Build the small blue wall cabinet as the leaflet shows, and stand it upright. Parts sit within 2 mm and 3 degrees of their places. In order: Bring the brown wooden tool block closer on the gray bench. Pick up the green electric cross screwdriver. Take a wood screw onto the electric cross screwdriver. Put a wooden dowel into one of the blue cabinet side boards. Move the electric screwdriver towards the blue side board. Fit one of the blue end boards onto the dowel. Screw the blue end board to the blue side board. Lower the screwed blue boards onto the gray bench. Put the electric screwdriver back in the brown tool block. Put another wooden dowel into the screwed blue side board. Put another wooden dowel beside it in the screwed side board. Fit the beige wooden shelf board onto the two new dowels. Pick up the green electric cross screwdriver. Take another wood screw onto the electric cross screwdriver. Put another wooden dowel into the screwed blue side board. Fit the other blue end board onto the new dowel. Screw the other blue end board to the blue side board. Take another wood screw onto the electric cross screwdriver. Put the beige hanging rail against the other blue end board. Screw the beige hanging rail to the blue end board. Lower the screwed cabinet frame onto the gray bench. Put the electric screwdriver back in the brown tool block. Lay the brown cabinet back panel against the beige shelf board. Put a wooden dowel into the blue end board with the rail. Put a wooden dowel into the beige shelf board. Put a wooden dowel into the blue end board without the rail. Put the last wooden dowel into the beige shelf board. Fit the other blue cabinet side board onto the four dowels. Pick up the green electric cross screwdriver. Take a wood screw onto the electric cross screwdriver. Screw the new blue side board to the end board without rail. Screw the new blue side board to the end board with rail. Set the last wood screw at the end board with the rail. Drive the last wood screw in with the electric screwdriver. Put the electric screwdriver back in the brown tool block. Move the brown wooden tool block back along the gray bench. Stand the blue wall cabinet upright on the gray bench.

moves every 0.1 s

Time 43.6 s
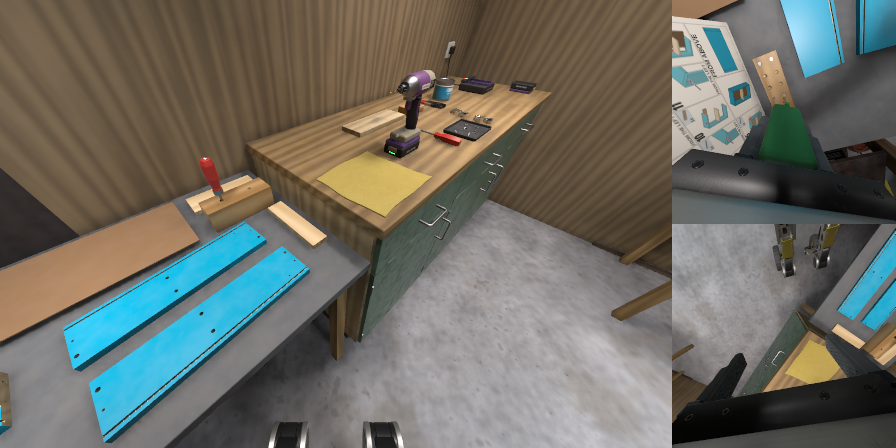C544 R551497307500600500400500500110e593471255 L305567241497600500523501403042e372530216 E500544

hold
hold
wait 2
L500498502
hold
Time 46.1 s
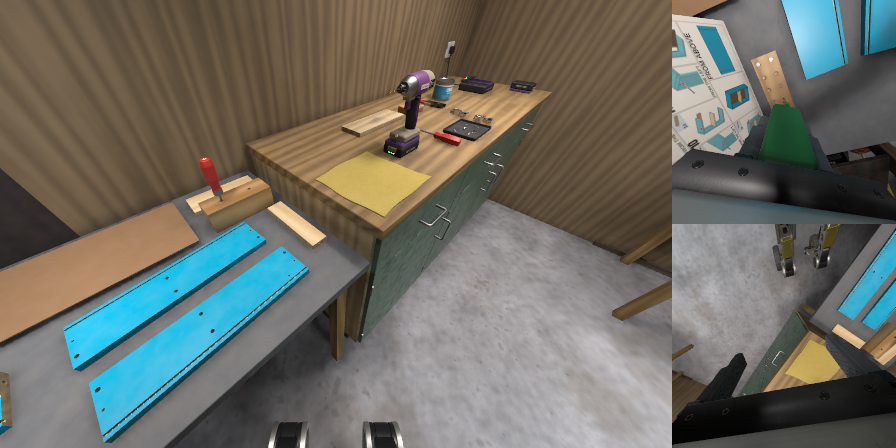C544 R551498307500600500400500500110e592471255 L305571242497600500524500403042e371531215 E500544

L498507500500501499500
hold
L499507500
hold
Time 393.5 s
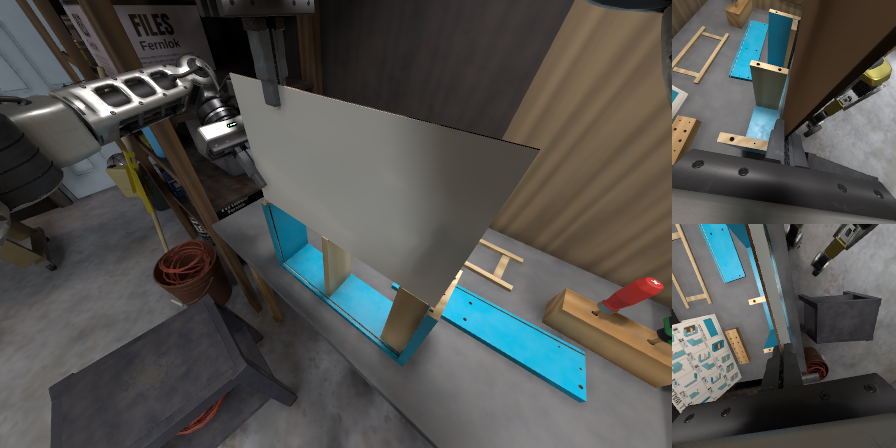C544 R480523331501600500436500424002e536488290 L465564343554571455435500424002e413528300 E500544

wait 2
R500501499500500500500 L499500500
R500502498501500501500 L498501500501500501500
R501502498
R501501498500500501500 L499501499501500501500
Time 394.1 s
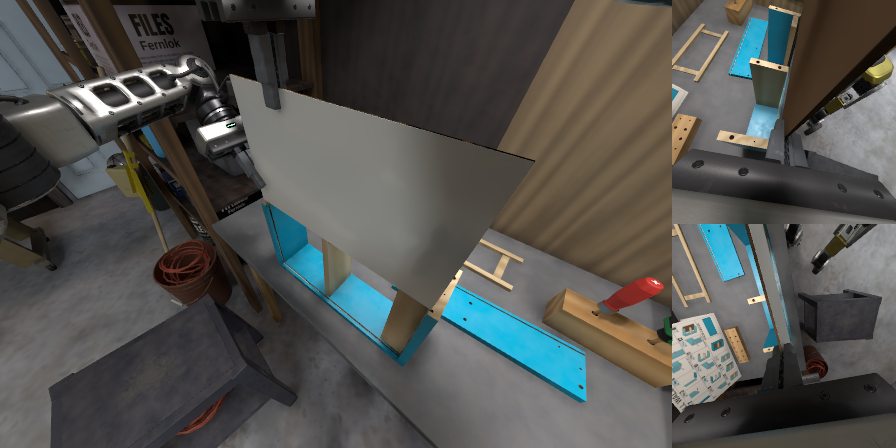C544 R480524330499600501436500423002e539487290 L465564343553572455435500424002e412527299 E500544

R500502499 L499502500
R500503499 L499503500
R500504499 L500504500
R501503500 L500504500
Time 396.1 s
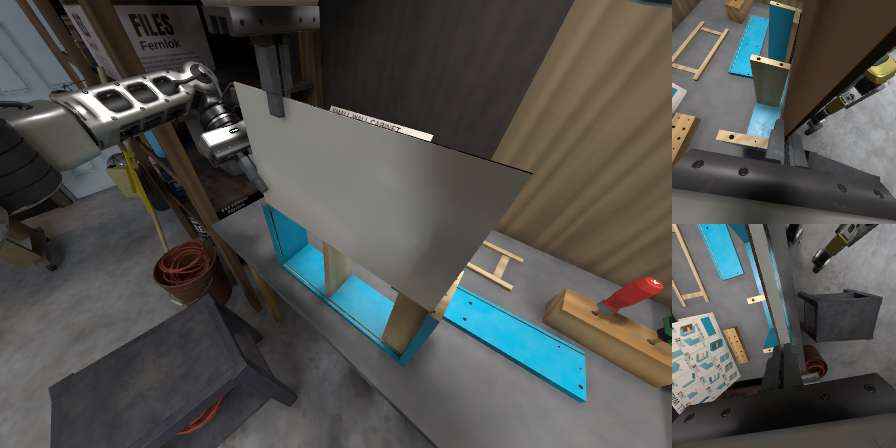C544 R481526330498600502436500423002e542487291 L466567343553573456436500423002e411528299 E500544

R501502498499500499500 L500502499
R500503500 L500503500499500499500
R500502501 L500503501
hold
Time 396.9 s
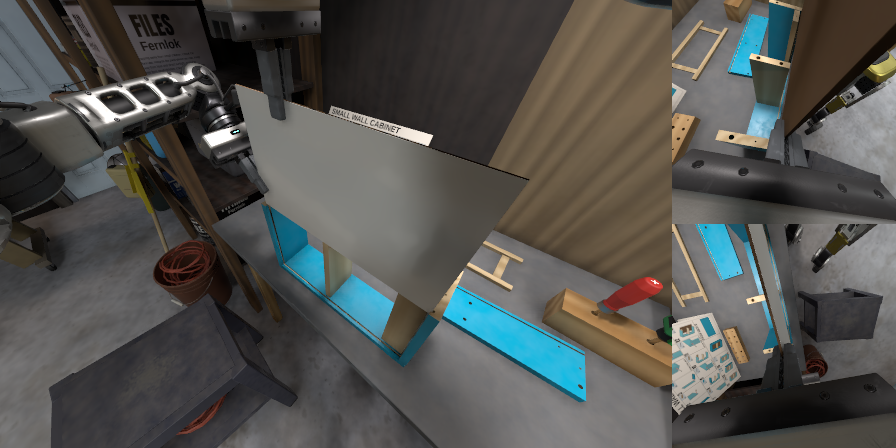C544 R482527330498600502436500423002e542488292 L466567343552573456435500424002e412529300 E500544

R501501502498501498500 L502502502
hold
R501502501 L502503502
R500503500 L501504501500500499500
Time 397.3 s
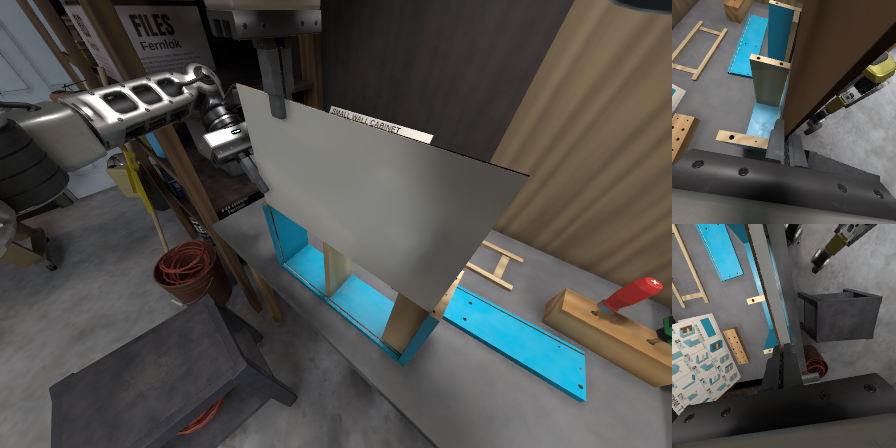C544 R482527331498600501435500424002e542488292 L466567344552572455435500424002e413529300 E500544

R499504501499500498500 L500505501
R498504501 L499505501499500499500
R498504501498500498500
R499505501
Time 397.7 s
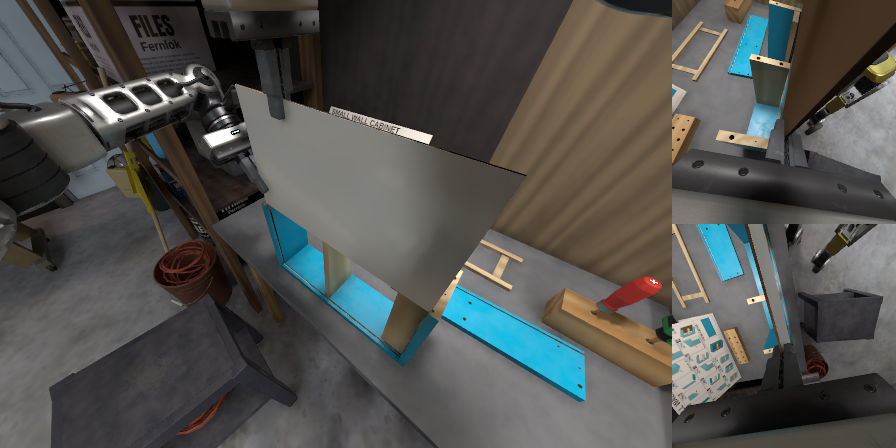C544 R481527331499600501436500424002e540488292 L466567344553572455435500424002e413529300 E500544

hold
L500506501
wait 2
R500503500499500499500 L500504500
R501502500 L500502500500500500500
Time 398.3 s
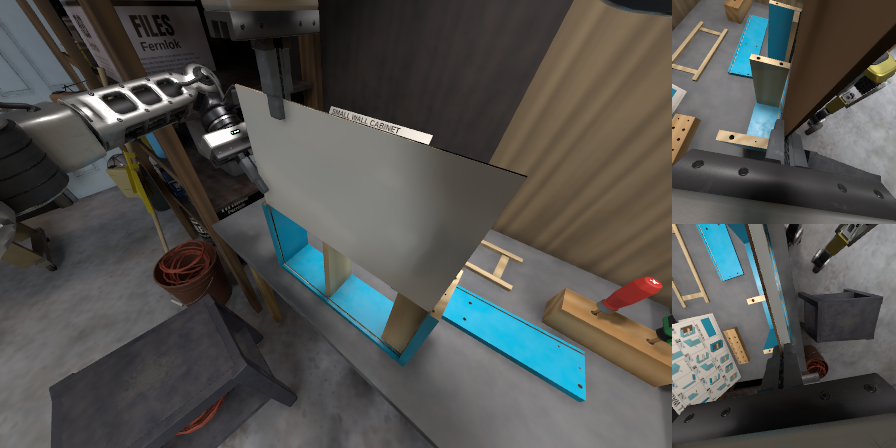C544 R481527330499600501436500424002e541488292 L466567344553572455435500424002e413529300 E500544

R502500499499500500500 L500500500
R502498499500500500500 L500498500500500500500
R502498498
L500498499500500500500
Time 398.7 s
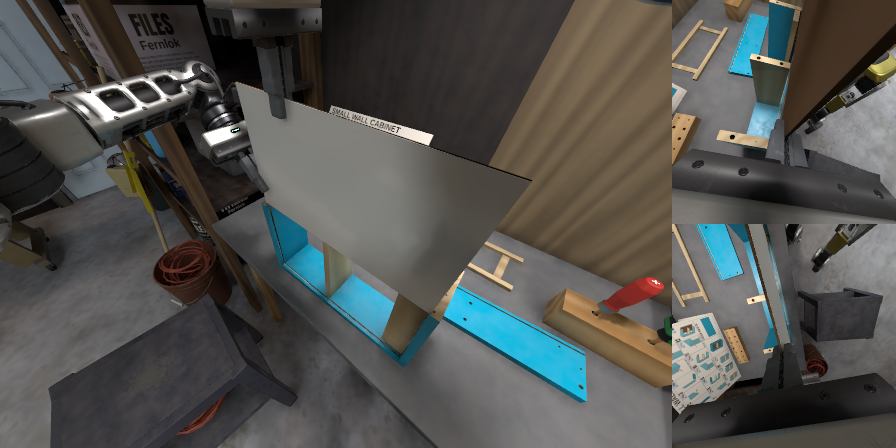C544 R482527330498600502436500423002e543487291 L466567343552573456435500424002e412528300 E500544

L500499499
hold
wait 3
L501500499
R501500498
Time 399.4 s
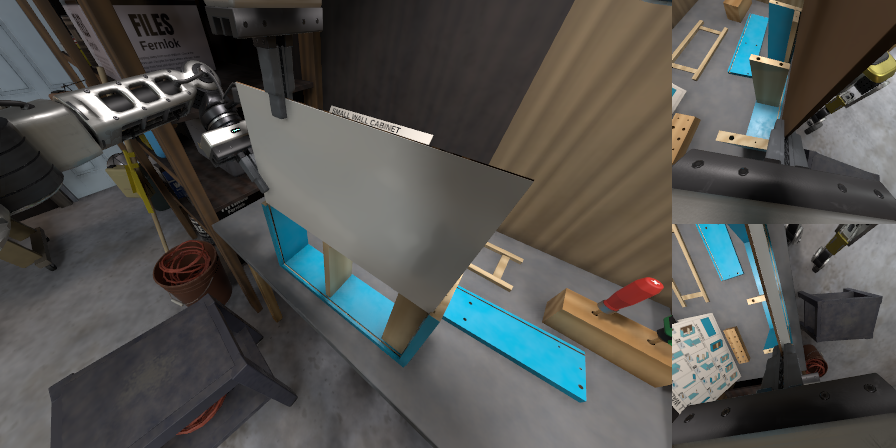C544 R482527330498600502436500423002e543487291 L466567343552573456435500424002e412528299 E500544

L501500499500499499500
L501500499
R501499499499500499500
hold
R500500499
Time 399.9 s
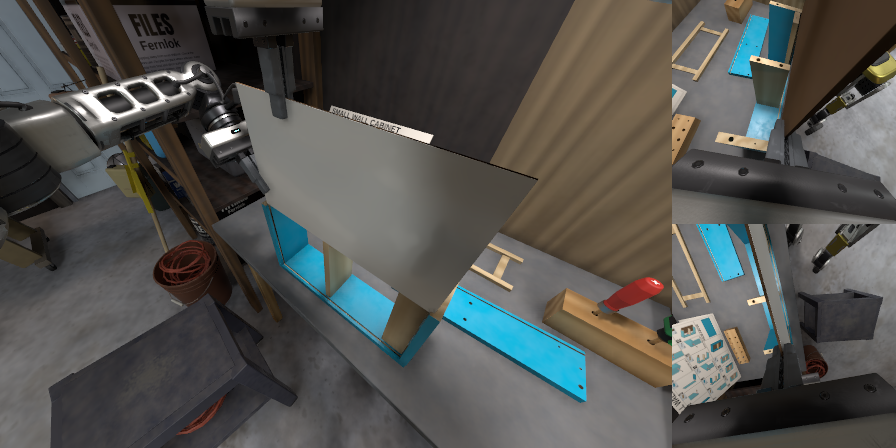C544 R482527329498600502436500423002e543487291 L466567343553573456436501424002e412529299 E500544

hold
hold
L500500500500500500500
hold
R501500499
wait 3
R500500499 L499500499
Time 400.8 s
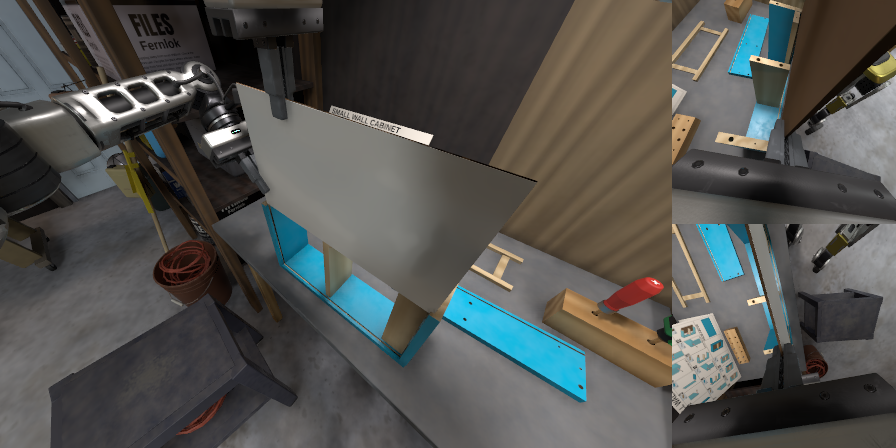C544 R482527329498600502436500423002e544487291 L466567343552573456435501424002e412529299 E500544

R500501499e498498497
R499501499498499499500 L499501499
R499501500 L499502500499499499500
R500501500
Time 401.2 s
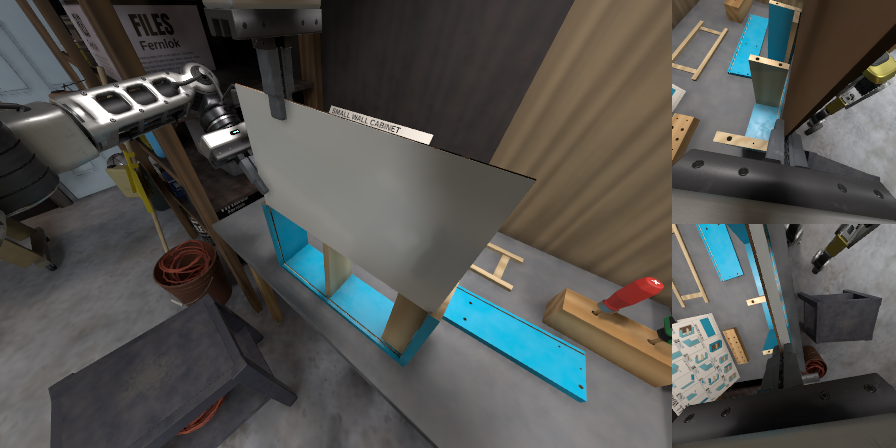C544 R482527329498600501436500423002e542487291 L466567342553572456436500423002e411529299 E500544

R501501500499501499500 L500501501500500500500
L501501502
R501501501
hold
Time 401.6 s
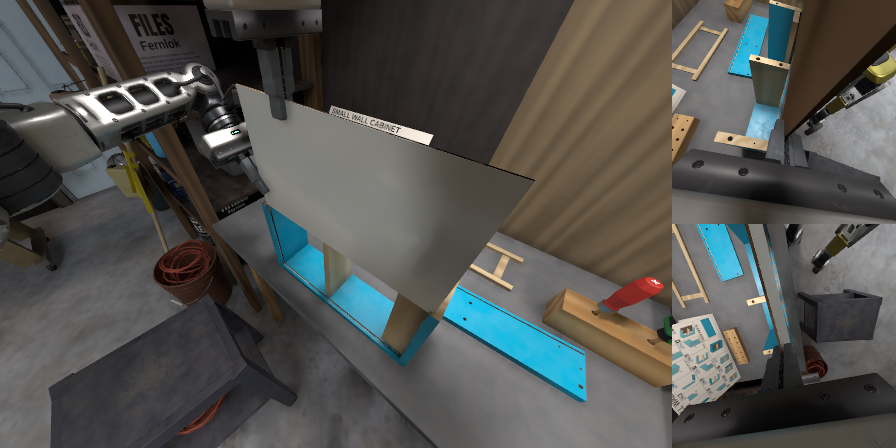C544 R482527329498600501436500423002e543487291 L466567343553573456436500424002e412529299 E500544

R501501500 L501501501
R500500500 L500501501500500499500
R500501500 L500501500
R499501500498500498500 L499502500499500499500
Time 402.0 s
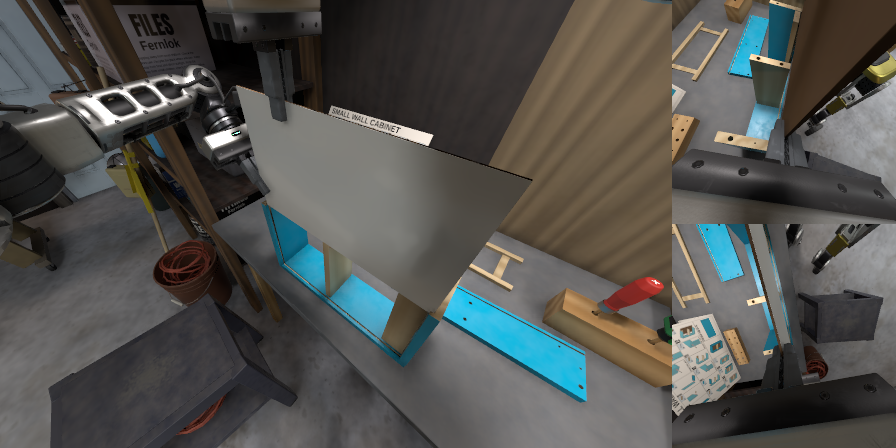C544 R482528330499600501436500423002e542487291 L466568343553572456435500424002e412529299 E500544

R499501500 L499502500
L499501500
hold
hold
hold
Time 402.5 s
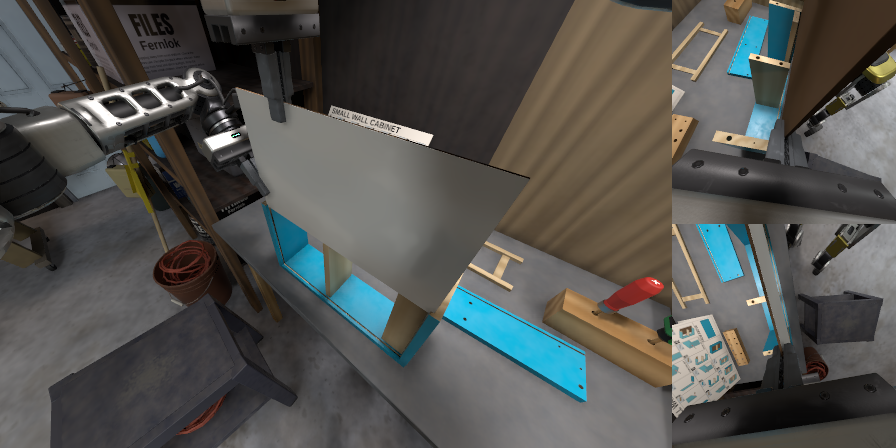C544 R481528330500600500436500423002e541488291 L466569343553571455435500424002e412530299 E500544

hold
R501502499 L500502500
R500504499 L500504500
R500505499 L500505500
R500505499 L499505500
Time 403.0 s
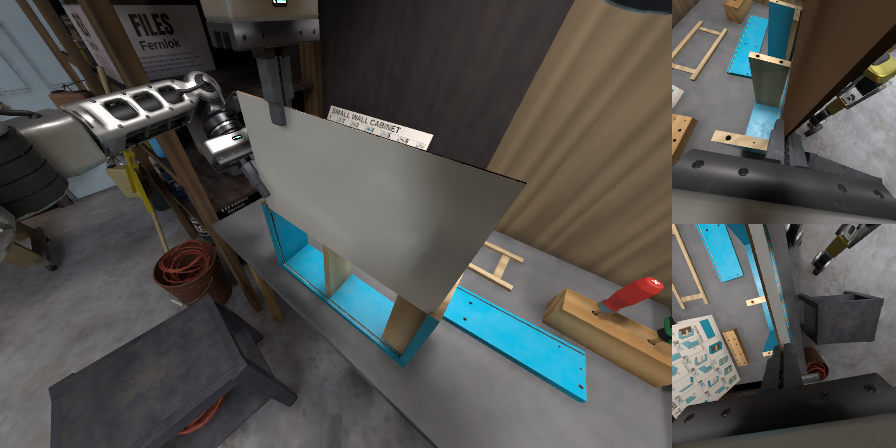C544 R481529330500600500436500423002e541488292 L466570343554571455435500424002e412531299 E500544

hold
L500501500
hold
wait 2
L500500500500499500530
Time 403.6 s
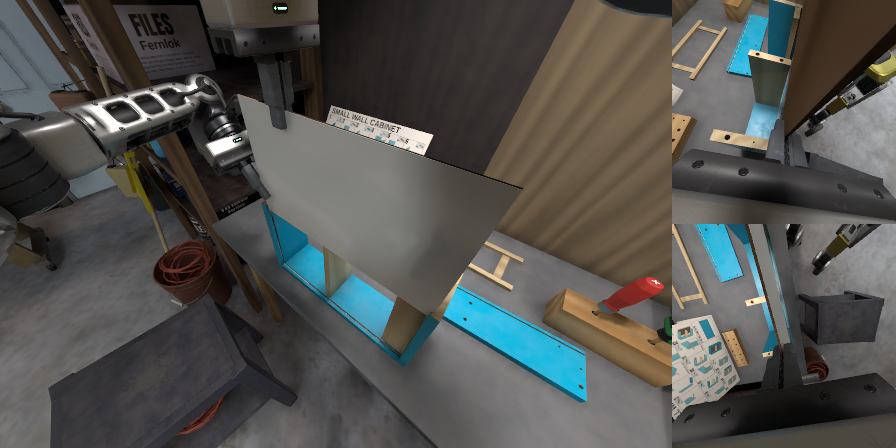C544 R481530330500600500436500423002e542488292 L466571343554571455435500424002e412531299 E500544

hold
hold
hold
R501503500
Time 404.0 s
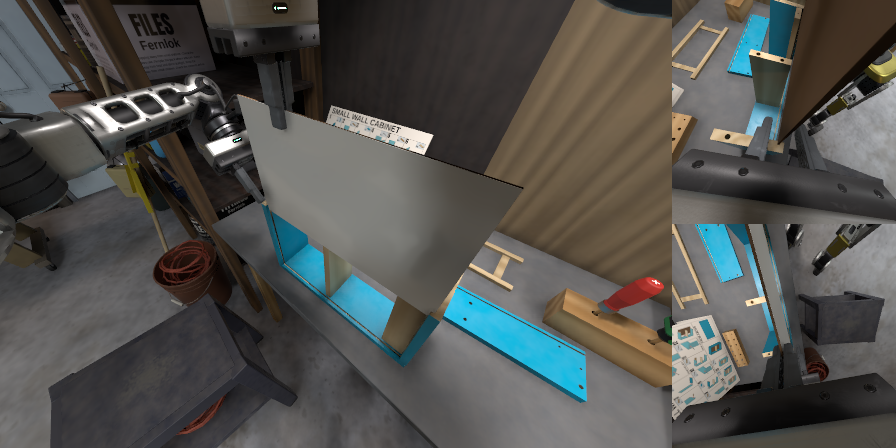C544 R481530330500600500436500423002e542488292 L466571343554571455436500423032e412531299 E500544

R501510500
R501519499
R501527499
R501531500e506508506 L498496501
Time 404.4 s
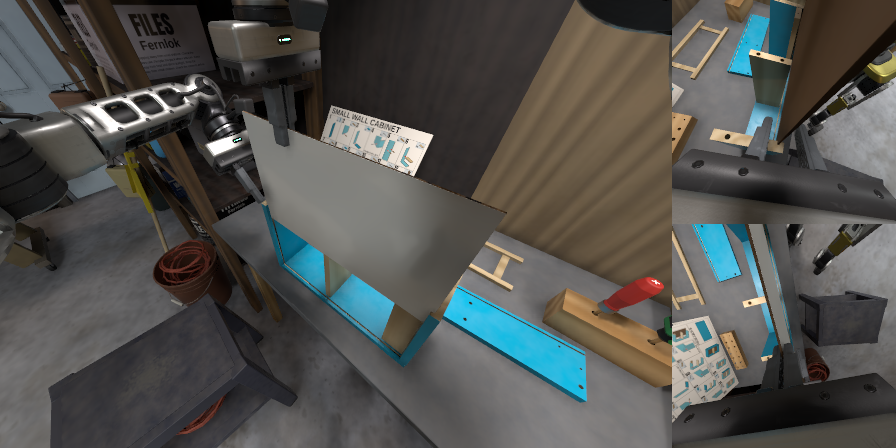C544 R482538330500600500436500423002e544491294 L466571343554571455436500423032e412531299 E500544

R500532499e504508505 L496491503
R500531499e503509505 L493484506
R500531499 L490477509
R501532499 L486473509500499501508
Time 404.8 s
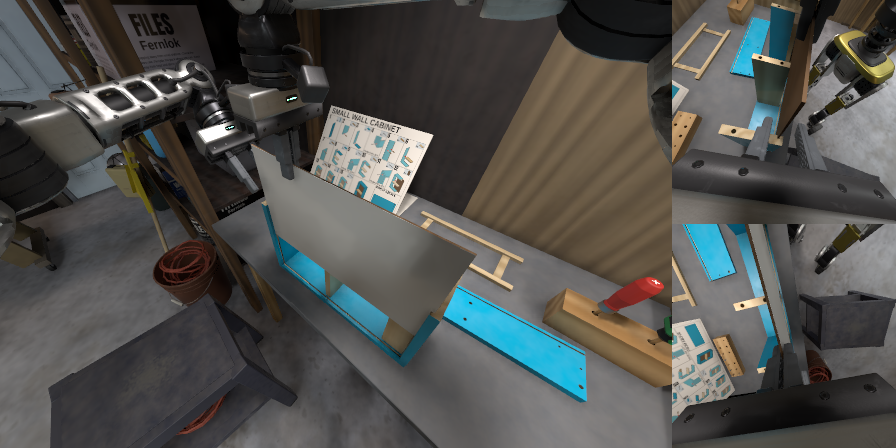C544 R481550330500600500436500423002e546494297 L464566345554571455436500423032e414528300 E500544

R501532499 L483473506501496505500
R501532499 L479475500503490510518
R501532499e499511505 L476479492505483516500
R501532499 L473485486505478520518
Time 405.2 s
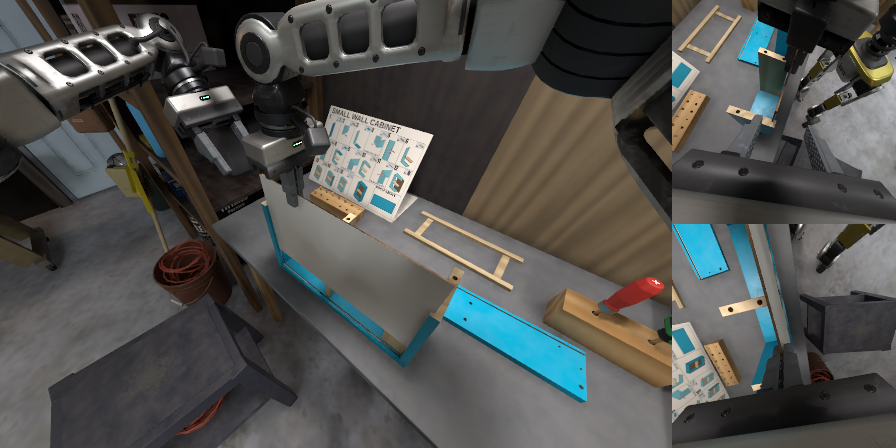C544 R481566330499600500436500423002e546500300 L454554345549580466448495415059e407520295 E500544

R500531498 L473490482505475520500e460477465
R501529499 L472494478505474520521e463481463
R501524499 L471497473505473519500
R501518498 L469500468504472518512
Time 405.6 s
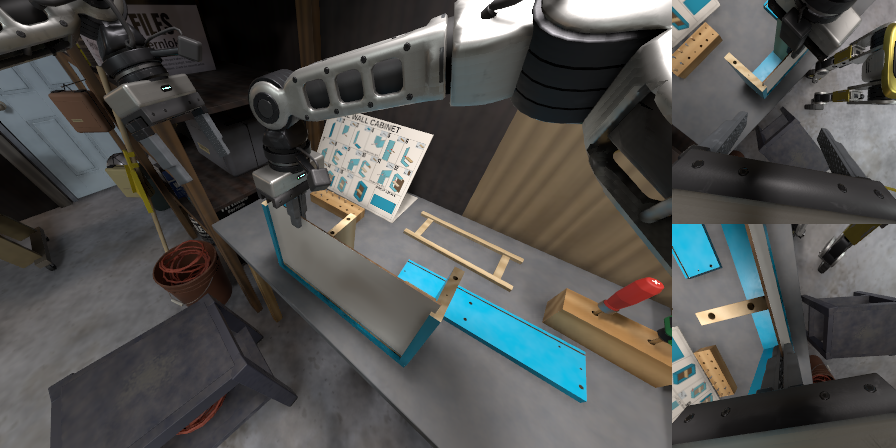C544 R482577330500600500436500423002e546505302 L444551338533593486481492402098e391513280 E500544

R501513498 L465502462502472517500
R501509499 L462504458501473517500
R501505500 L459505455500475516500
R501504500 L462505460500479513500
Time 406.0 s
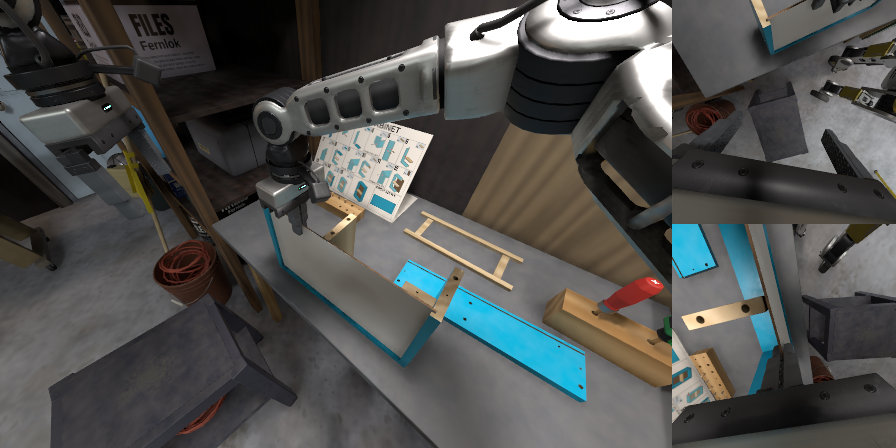C544 R481582330500600500436500423002e545508303 L426553319509600500528498404110e379514263 E500544

L469504470499485509500
L481503482499491505500
L492501492
L498500498
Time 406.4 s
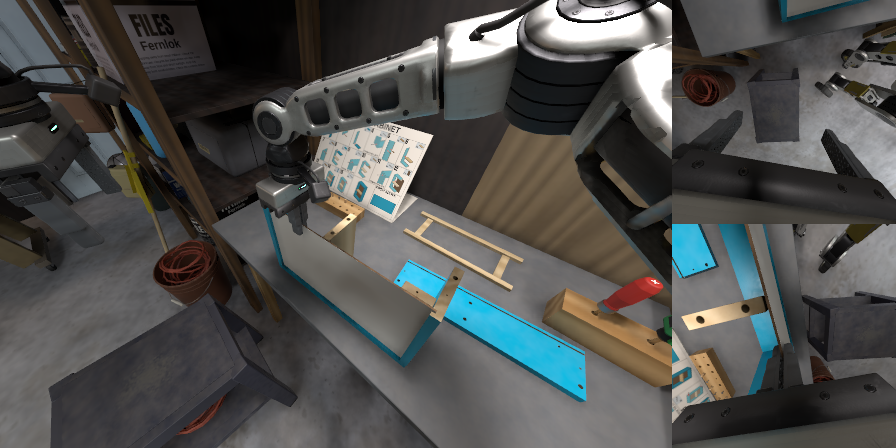C544 R482582330500600500436500423002e545508303 L417554310500600501542501409110e374518254 E500544

hold
hold
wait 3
R500503499
R500502499500500500517
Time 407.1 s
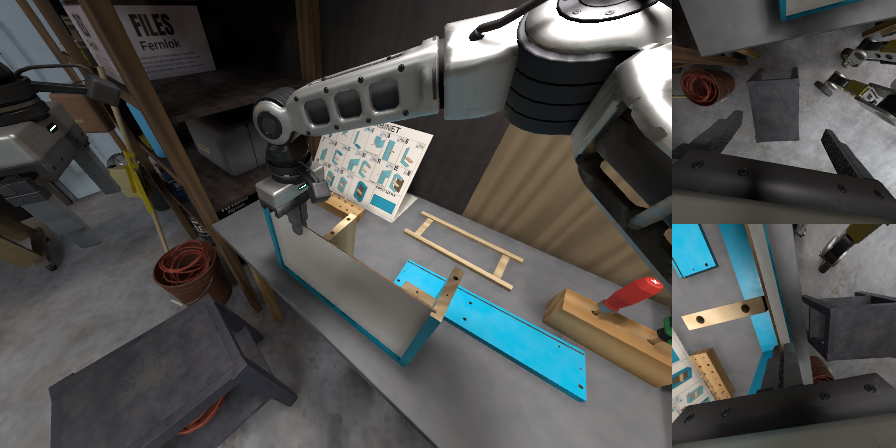C544 R481582330500600500436500423005e545508303 L417554310500600501542501409110e374518254 E500544

hold
hold
hold
R500498501
R500490501
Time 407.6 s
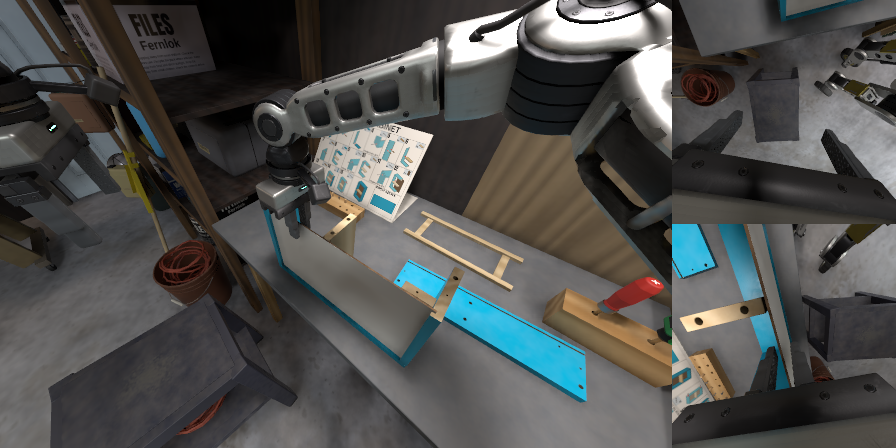C544 R482583330500600500436500423019e545508303 L417554310500600501542501409110e374518254 E500544

R501481500500499500507
R508476498500493500500e509485495
R516475497500486500520
R527481495500477500500
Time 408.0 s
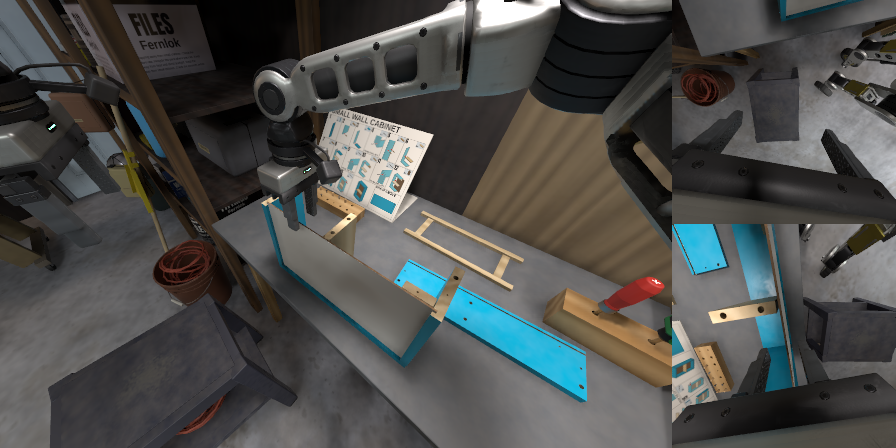C544 R485573329500600500444500417041e550502301 L417554310500600501542500409110e375518254 E500544

R537488493500470500514
R543492491500467500500e546494495
R546492491500466500515e546495492
R548491490500466499500e548499490
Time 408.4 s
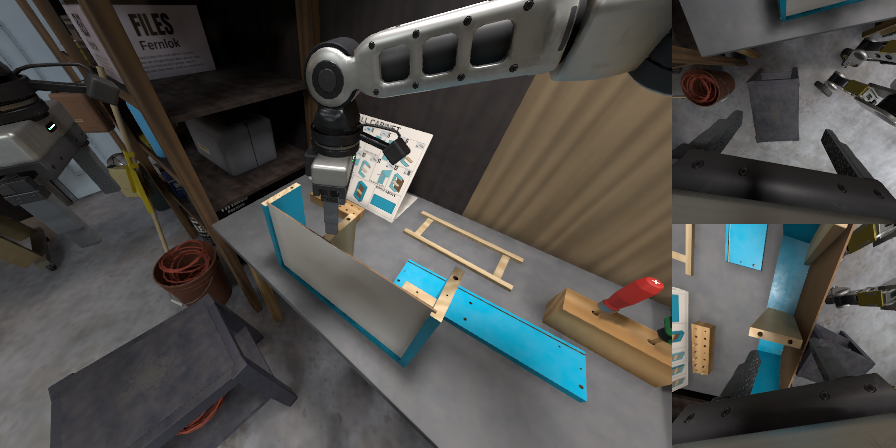C544 R502569326499600500488500401070e568500299 L417554310500600501542501409110e374518254 E500544

R549491490500466499514e548502487
R550491490499466500500e548503483
R552491490499466500515e548505479 L500500500
R553490489500466499500
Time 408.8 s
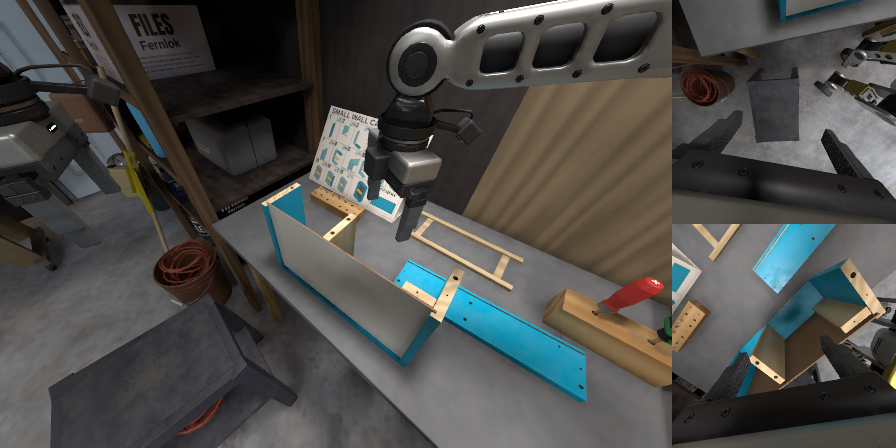C544 R521565322499600500532500405098e590501292 L417554310500600501542500409110e374518254 E500544

R553490489500465499510
R552490490500465499500
R552491490499466499500e538512468
R551491490499466500500e534511466
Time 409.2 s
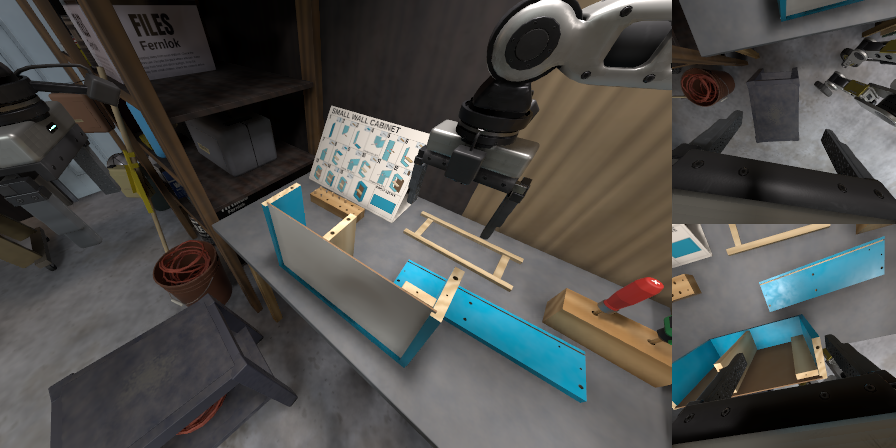C544 R547560317500600500578500438109e608506279 L417554310500600501542500409110e374518254 E500544

R550490490500466500500
R549490490500466499500
R547491491500466499500
R544492492500466499500
